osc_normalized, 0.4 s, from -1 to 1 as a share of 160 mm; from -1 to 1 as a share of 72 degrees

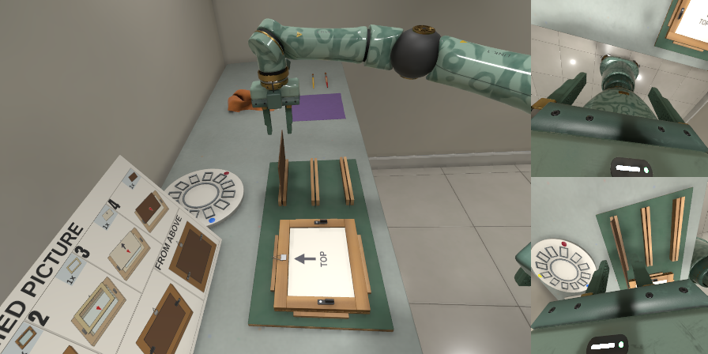R 614 -487 176, 0 0 -100, -100 1 0, 39. L 342 67 296, 0 0 -100, 0 -100 0, 110. Base. Camera 543 185 572, 14 -76 -63, -99 -9 -12

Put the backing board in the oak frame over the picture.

[-0.001, 0.004, -0.118, 0.000, 0.000, 0.000, 0.28, 0.000, 0.000, 0.000, 0.000, 0.000, 0.000, -1.00, 0.000, 0.000, 0.000]
